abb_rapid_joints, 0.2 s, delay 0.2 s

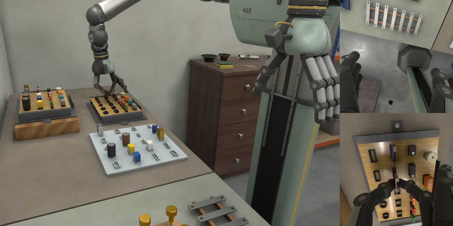R joints 98 69 -124 88 -69 6 -62, 443 -507 66, -11 2 -99, -98 15 11, 0, tips 0 -9 144, 23 83 143, 0 7 146, -23 78 145. L joints 141 59 -134 131 -76 19 -115, 399 311 273, 0 1 -100, 0 -100 -1, 126, tips 0 76 145, 23 -74 147, 0 -74 147, -23 -74 147. Torso joints 792. Base. Camera 860 598 433, -52 -77 -37, -84 55 3
T_ROB_R: MoveAbsJ [97.5,68.8,-123.5,88.2,-69.0,6.3,-62.3], vmax, fine, tool0;
T_ROB_R: g_MoveTo 0.0;
T_ROB_R: Set_thumb [0.0,-8.6,143.9];
T_ROB_R: Set_index [23.0,83.4,143.4];
T_ROB_R: Set_middle [0.0,6.7,145.9];
T_ROB_R: Set_ring [-23.0,77.6,144.8];
T_ROB_L: MoveAbsJ [140.7,59.4,-133.9,131.4,-76.4,18.6,-115.3], vmax, fine, tool0;
T_ROB_L: g_MoveTo 126.1;
T_ROB_L: Set_thumb [0.0,75.7,144.9];
T_ROB_L: Set_index [23.0,-74.1,146.5];
T_ROB_L: Set_middle [0.0,-74.1,146.5];
T_ROB_L: Set_ring [-23.0,-74.1,146.5];
Set_torso [792.1];
Set_base [0.0,0.0,0.0];

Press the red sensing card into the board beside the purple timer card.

T_ROB_R: MoveAbsJ [95.9,68.2,-123.6,87.6,-67.4,6.1,-62.2], vmax, fine, tool0;
T_ROB_R: g_MoveTo 0.4;
T_ROB_R: Set_thumb [0.0,12.1,131.8];
T_ROB_R: Set_index [23.0,88.3,139.8];
T_ROB_R: Set_middle [0.0,-25.7,124.7];
T_ROB_R: Set_ring [-23.0,77.7,144.7];
Set_base [0.1,-0.1,0.0];
